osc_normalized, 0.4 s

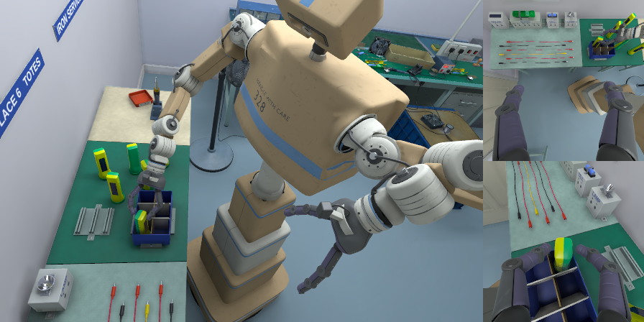R 460 -92 162, 54 53 -65, 70 -71 0, 40, tips 0 -29 146, 0 28 146. L 279 340 566, 42 -27 -87, -44 -90 7, 126, tips 0 75 146, 0 -74 147. Base. Camera 576 455 1076, -45 -50 -74, -84 51 17

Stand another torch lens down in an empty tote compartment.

[-0.135, -0.258, 0.143, 0.007, -0.012, -0.288, 0.21, 0.000, -0.016, -0.001, 0.000, 0.016, 0.000, 0.000, 0.000, 0.000, 0.000, 0.000, 0.000, -1.00, 0.000, 0.000, 0.000, 0.000, 0.000, 0.000, 0.000, 0.000, 0.000]
